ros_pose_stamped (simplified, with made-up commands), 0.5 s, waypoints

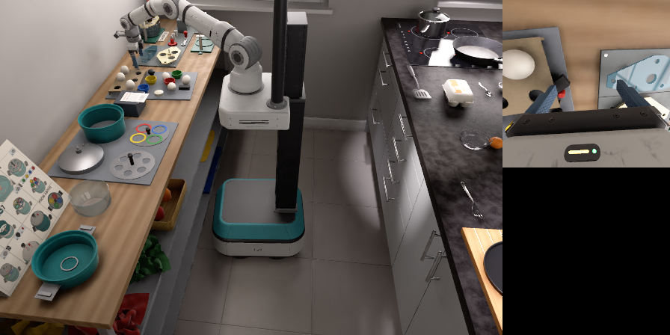R 663 -425 60, -1 -12 -99, -2 -99 12, 110. Base. Camera -15 1662 1106, 2 -75 -66, -100 -3 -1
pose: {position: {x: 0.6632, y: -0.4254, z: 0.0603}, orientation: {x: 0.998, y: -0.010, z: -0.004, w: 0.061}}
gripper: {position: 0.1100}
base: {forward: 0.0000, left: 0.0000, turn_left: 0.000}

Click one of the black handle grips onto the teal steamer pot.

pose: {position: {x: 0.6652, y: -0.4327, z: 0.0406}, orientation: {x: 0.998, y: -0.010, z: -0.004, w: 0.062}}
